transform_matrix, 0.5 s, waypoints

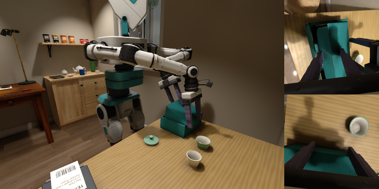R 601 -1 68, 21 0 -98, -1 -100 0, 96. L 475 43 119, 50 0 -86, 86 0 50, 49. Base. Camera 835 -636 426, -66 68 -32, 72 70 0
right matrix: 0.977 -0.005 0.213 0.601 -0.005 -1.000 -0.003 -0.001 0.213 0.002 -0.977 0.068; gripper: 0.096
left matrix: 0.003 0.865 0.502 0.475 1.000 -0.003 -0.001 0.043 0.000 0.502 -0.865 0.119; gripper: 0.049
base: 0.000 0.000 0.000

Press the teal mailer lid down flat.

right matrix: 0.978 -0.001 0.210 0.601 -0.001 -1.000 -0.002 -0.001 0.210 0.002 -0.978 0.068
left matrix: 0.003 0.946 0.324 0.470 1.000 -0.004 0.003 0.044 0.004 0.324 -0.946 0.100; gripper: 0.048
